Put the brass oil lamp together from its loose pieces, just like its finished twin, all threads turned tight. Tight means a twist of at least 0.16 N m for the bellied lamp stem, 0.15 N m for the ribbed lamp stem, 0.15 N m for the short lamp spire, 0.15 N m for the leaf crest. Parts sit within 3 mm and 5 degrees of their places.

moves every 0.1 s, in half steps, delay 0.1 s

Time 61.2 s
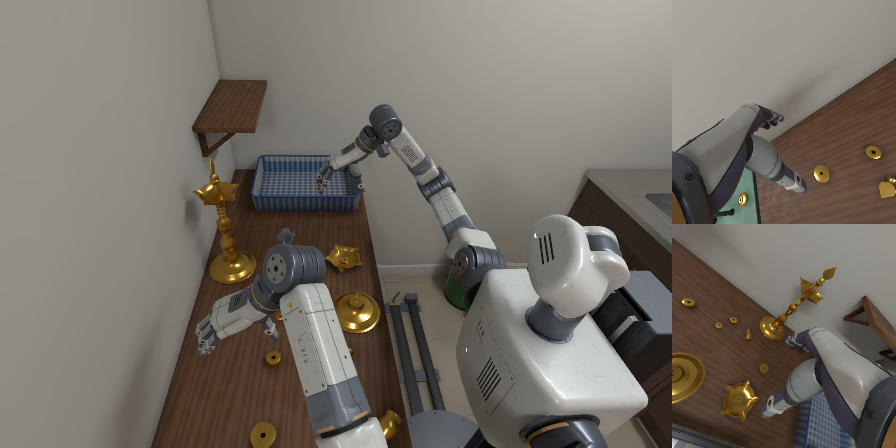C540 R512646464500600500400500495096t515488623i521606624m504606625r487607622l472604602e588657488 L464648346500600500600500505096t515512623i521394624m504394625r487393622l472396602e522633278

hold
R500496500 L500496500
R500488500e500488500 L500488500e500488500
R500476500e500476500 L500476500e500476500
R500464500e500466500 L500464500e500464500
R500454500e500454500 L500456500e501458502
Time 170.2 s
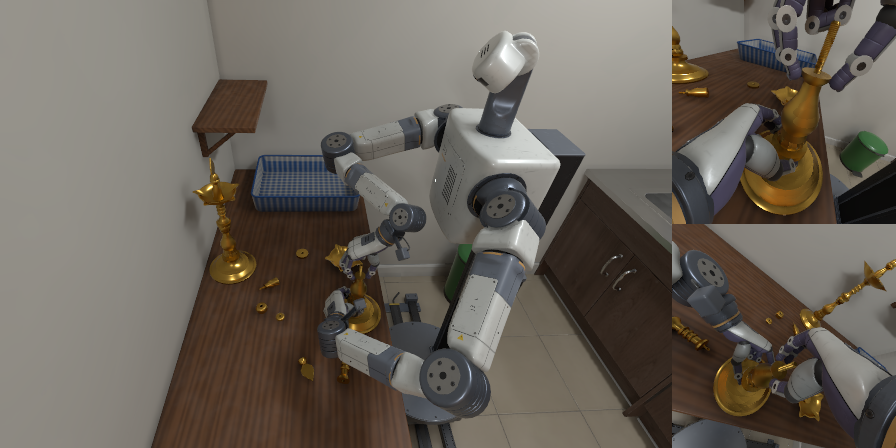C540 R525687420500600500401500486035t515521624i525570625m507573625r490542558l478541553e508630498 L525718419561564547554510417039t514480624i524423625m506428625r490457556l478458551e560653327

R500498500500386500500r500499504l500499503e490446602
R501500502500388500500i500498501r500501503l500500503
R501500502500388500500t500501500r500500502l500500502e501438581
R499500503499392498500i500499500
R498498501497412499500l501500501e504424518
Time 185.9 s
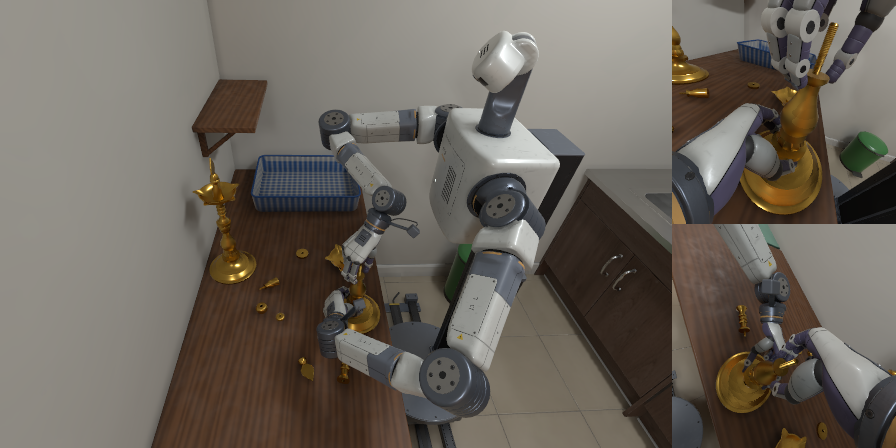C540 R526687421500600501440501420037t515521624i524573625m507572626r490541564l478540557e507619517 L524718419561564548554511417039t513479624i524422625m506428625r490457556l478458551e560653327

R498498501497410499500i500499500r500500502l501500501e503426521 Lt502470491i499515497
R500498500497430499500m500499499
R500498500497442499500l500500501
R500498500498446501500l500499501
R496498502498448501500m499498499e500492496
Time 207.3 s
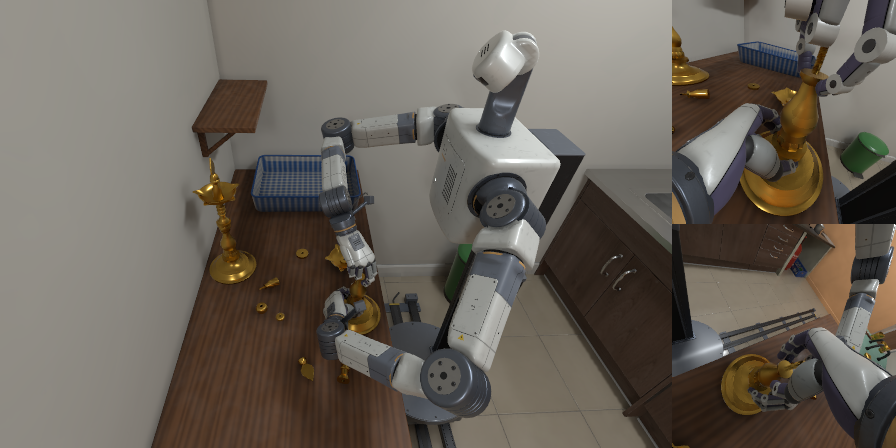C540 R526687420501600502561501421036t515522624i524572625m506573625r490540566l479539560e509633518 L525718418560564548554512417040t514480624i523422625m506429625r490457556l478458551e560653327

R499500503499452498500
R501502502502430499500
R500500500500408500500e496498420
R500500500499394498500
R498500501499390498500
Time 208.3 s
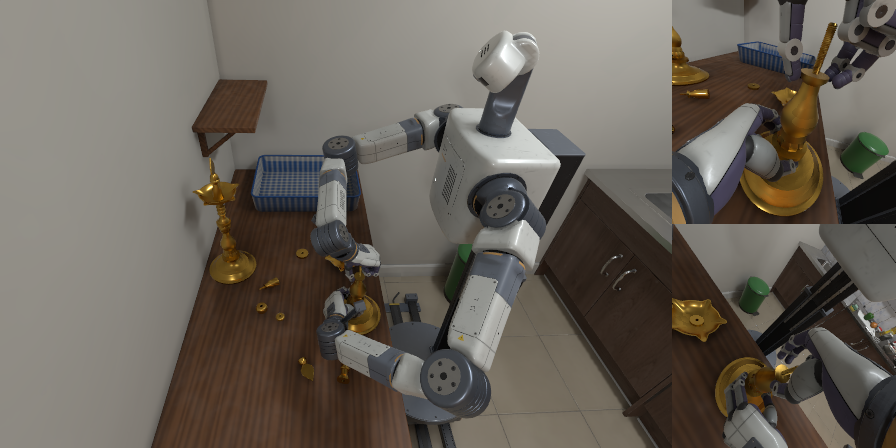C540 R526687420501600502585498553036t515521624i524572625m506572625r490540566l478539560e511630482 L524718418560563549554512417040t515480624i523422625m506429625r490457556l478458551e560653327

R499500503500498500500
Rt500501500
hold
Ri500496500m500495500
Rt500501500
Rt500501500i500496500m500495500
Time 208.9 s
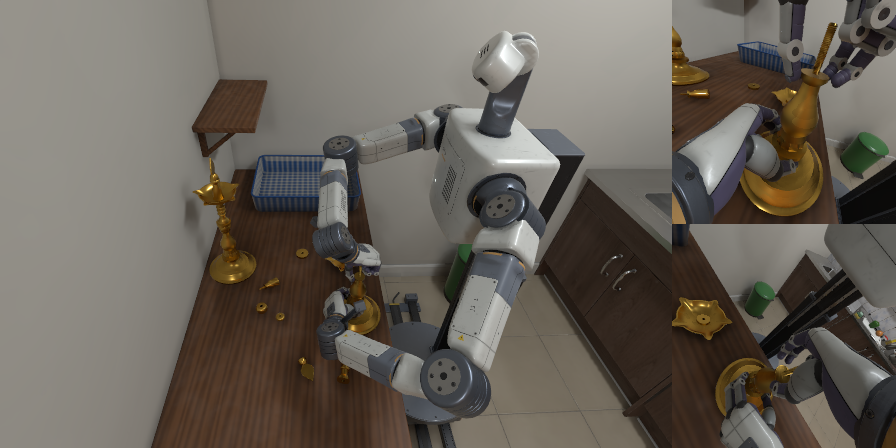C540 R526687420501600502584498554034t515521624i524570625m506570625r490540566l478539560e511630482 L524718418560564548554512417040t515481624i523422625m506429625r490457556l478458551e560653327

Rt500501500i500496500m500495500
Rt500501500i500496500m500495500
Rt500501500i500496500m500495500
Rt500501500i500496500m500495500
Ri500496500m500499500
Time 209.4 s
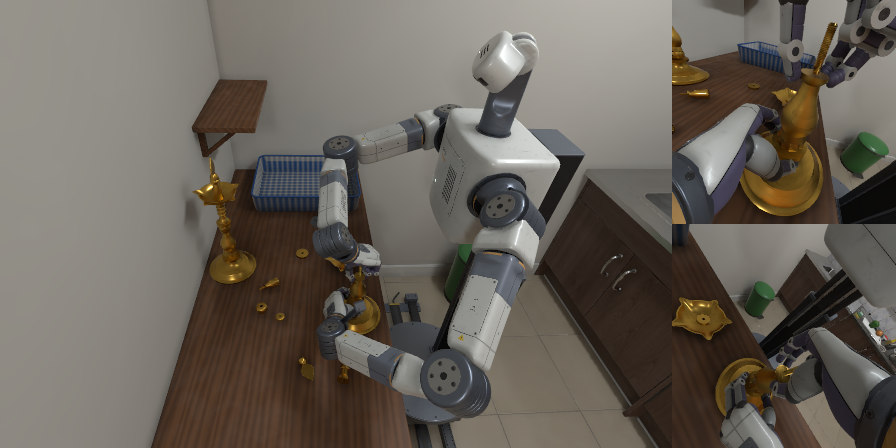C540 R526687420501600502584498554028t515521625i524564625m506563626r490540566l478539560e511630482 L524718418560564548554512417040t515481624i523422625m506429625r490457556l478458551e560653327

Ri500496500
Ri500495500
Ri500495500
Ri500495500
Rt500504500i500499500
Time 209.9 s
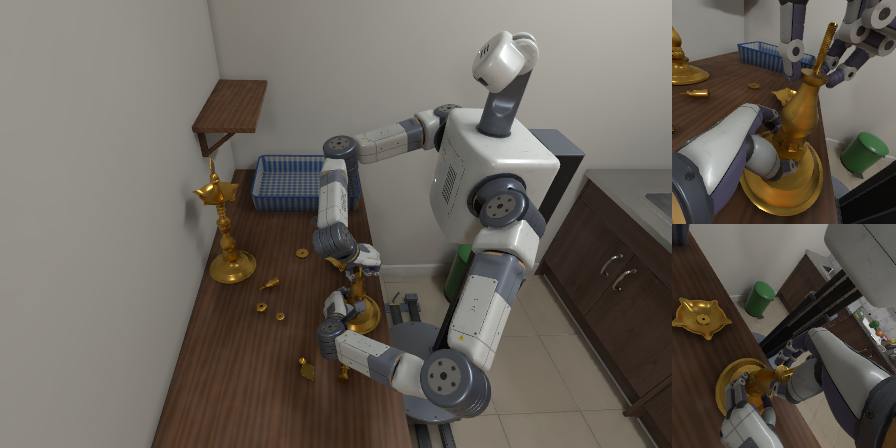C540 R526687420501600502584498554025t515521625i524558626m506563626r490540566l478539560e511630482 L524718418560564548554512417040t515481624i523422625m506429625r490457556l478458551e560653327

Rt501514497i499496498m500494497r500500498l500500499
Rt502525493i498491496m500488495r500500497l501500497
Rt503532489i497486494m499485493
Rt502530490m499485493r500500497l501501497
Rt502530490m499484493r500500497l501501497
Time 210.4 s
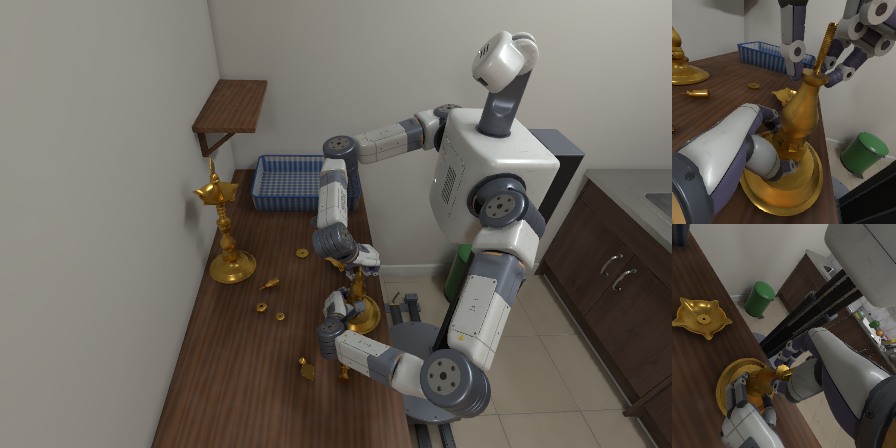C540 R525687420501600502584498554019t516525624i524555625m505562625r490540563l479539557e511630482 L524718418560564548554512417040t515481624i523422625m506429625r490457556l478458551e560653327

hold
Rr500500497l500500498
R502500499500504500500l500500498
R502500499500514500500
R502500499500522500500t501530490r500501497l500501498
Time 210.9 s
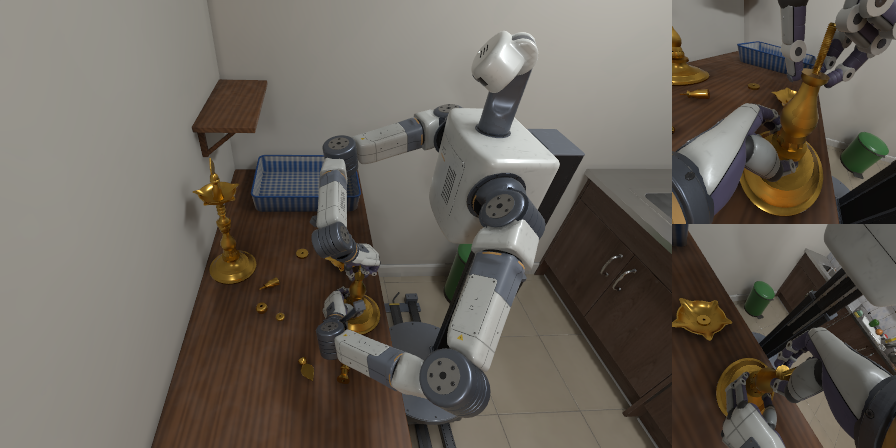C540 R525687421501600502586498551019t516525624i523555625m506562625r490540559l479540553e511631483 L524718419560564548554512417040t514480624i523422625m506429625r490457556l478458551e560653327

R502500499500526500500
R502500499500526500500
R504500498498526501500
R504500498498526501500t504529490m500483492r499501499l500501499
R501500497500526500500
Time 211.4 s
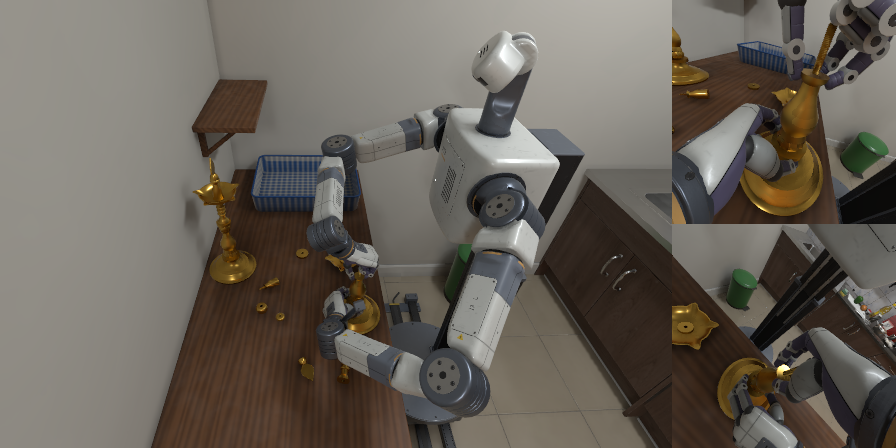C540 R525687421501600502595499530019t513525624i523555625m506563626r490541557l479541552e510632488 L524718419560564548554512417040t514480624i523422625m506429625r490457556l478458551e560653327

R501498497500526500500
R501498497500526500500e496498520
R501500497500522500500t507529490m498482491r500501499
R500500496500516500500
R498498496500512500500
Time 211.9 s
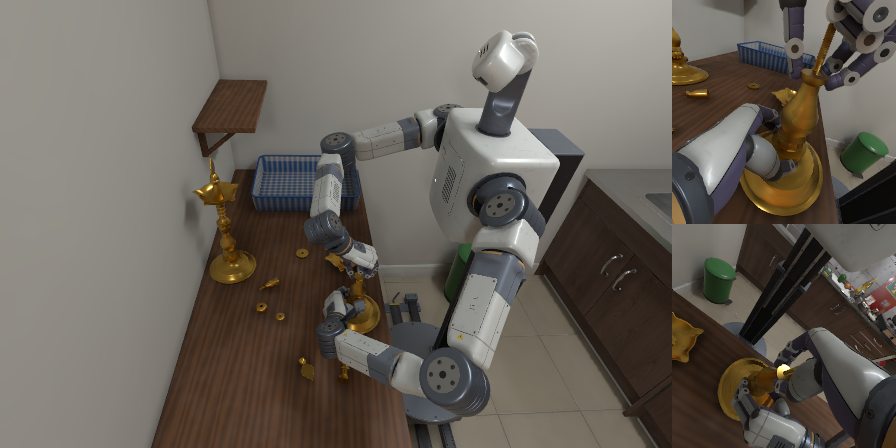C540 R526687421501600502599498512019t513525624i524555625m507563626r490543556l478542551e509633492 L524718419560564548554512417040t514480624i523422625m506429625r490457556l478458551e560653327

R499498498500510500500
R499500498498510501500
R496500497498510501500
R496498497501512502500
R496498497501518502500
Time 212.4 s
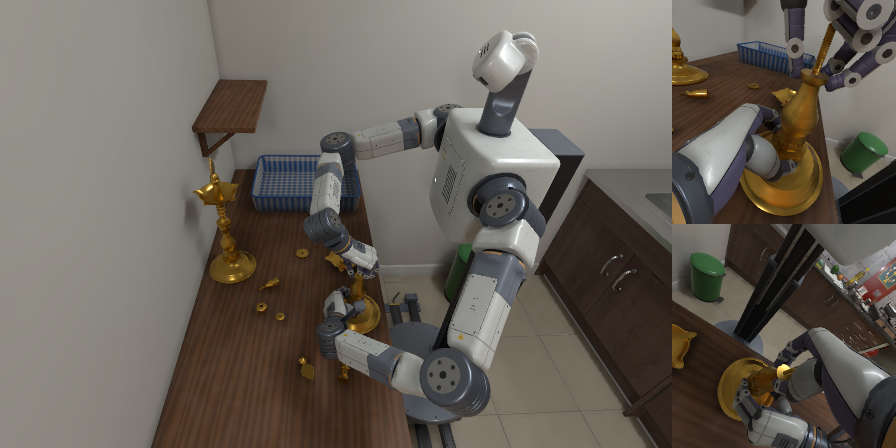C540 R526687421501600502600499503019t513526624i524555625m507564626r490543556l478542551e509633495 L525718419560564548554512417040t514480624i523422625m506429625r490457556l478458551e560653327

R496500497500520500500t507529490m498481491
R495498498498518501500
R496498497498512501500
R496498497500510500500
R496498497500510500500
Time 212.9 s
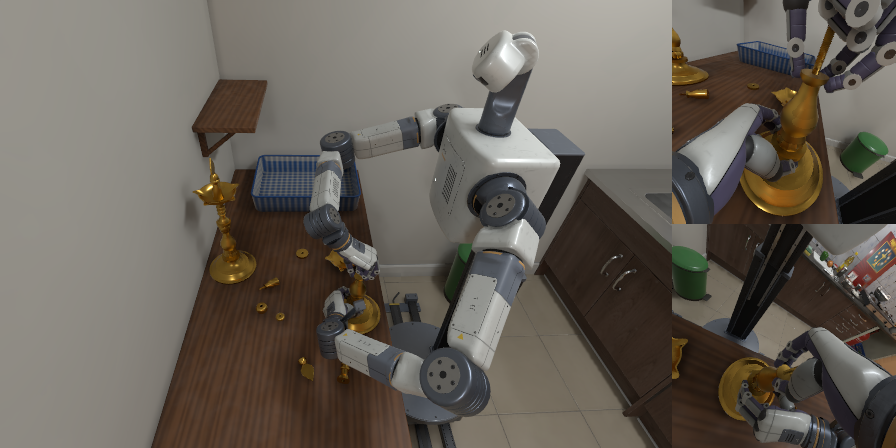C540 R526687421501600502600499491018t514526624i524555625m505564626r490543556l478542551e509634498 L525718419560564548554512417040t514480624i523422625m506429625r490457556l478458551e560653327

R496498497500510500500
R496498497498510501500t508528490
R496498497498510501500
R496498497498512501500
R496498495500512500500
